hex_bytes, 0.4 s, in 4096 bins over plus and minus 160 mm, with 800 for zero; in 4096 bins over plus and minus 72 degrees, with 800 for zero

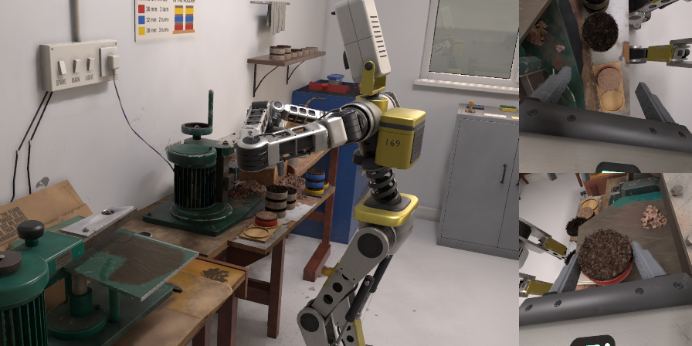R 50 539 2050, -19 54 -82, -97 0 23, 75. L 59 541 1785, 18 97 19, 73 0 -68, 100. Base. Camera 1518, 2 30 95, 100 -5 0

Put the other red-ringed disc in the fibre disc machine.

79E80184080080080060484D7D370C8308167A517E800800800
